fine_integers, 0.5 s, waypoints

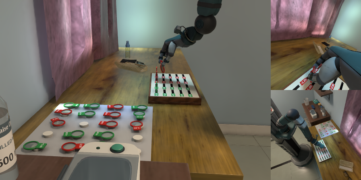R 589 -78 119, 36 26 -90, 78 -61 14, 8, tips 15 31 124, 15 63 125, 7 45 63. Base. Camera 85 833 354, 54 -77 -33, -82 -58 0
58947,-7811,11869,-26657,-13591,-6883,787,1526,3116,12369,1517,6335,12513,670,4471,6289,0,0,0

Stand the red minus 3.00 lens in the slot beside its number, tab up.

63562,-18302,9315,-27244,-6892,-8846,0,1588,4003,12117,1687,5492,12229,666,4473,6281,-1,0,0
